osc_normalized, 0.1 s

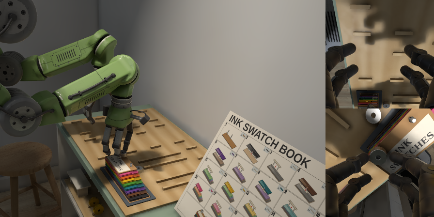R 372 -125 815, -5 6 -100, -72 -69 0, 28, tips 18 -22 147, 18 22 147, -18 22 147, -18 -22 147. L 396 64 843, 0 0 -100, 100 0 0, 69, tips 18 42 147, 18 -42 147, -18 -42 147, -18 42 147. Base. Camera -11 -1059 1368, 46 80 -38, 88 -48 5

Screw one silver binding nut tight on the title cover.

[-0.009, -0.018, -0.004, 0.001, -0.002, 0.308, 0.56, 0.000, 0.000, 0.000, 0.000, 0.000, 0.000, 0.000, 0.000, 0.000, 0.000, 0.000, 0.000, 0.000, 0.000, 0.000, 0.000, 0.000, 0.000, -0.10, 0.000, 0.000, 0.000, 0.000, 0.000, 0.000, 0.000, 0.000, 0.000, 0.000, 0.000, 0.000, 0.000, 0.000, 0.000]
